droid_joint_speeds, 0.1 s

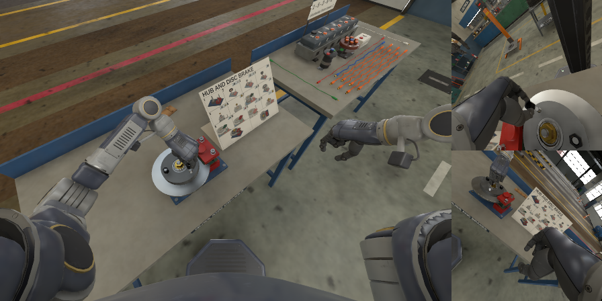R joints 96 86 -89 113 106 -60 -33, 380 -309 312, 0 0 -100, 71 71 0, 16, tips 15 25 124, 15 69 125, 6 44 74, -10 40 66, -22 39 59. L joints 44 49 -72 82 85 -98 -87, 412 137 177, -1 -1 -100, 50 87 -1, 5, tips 15 -33 124, 15 -62 125, 6 -45 62, -10 -43 56, -22 -42 51. Torso joints 728. Base. Head 0 57. Camera 102 -1 756, 54 0 -84, 0 -100 0

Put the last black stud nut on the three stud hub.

[0.01, 0.00, 0.00, 0.01, 0.00, 0.00, 0.00, 0.83, 0.000, 0.000, 0.000, 0.000, 0.000, 0.000, 0.000, 0.000, 0.000, 0.000, 0.000, 0.000, 0.000, 0.000, 0.000, 0.01, -0.09, -0.05, -0.12, -0.10, 0.08, -0.15, 1.00, 0.000, 0.000, 0.000, 0.000, 0.000, 0.000, 0.000, 0.000, 0.000, 0.000, 0.000, 0.000, 0.000, 0.000, 0.000, 0.000, 0.000, 0.000, 0.00, 0.00, 0.00]
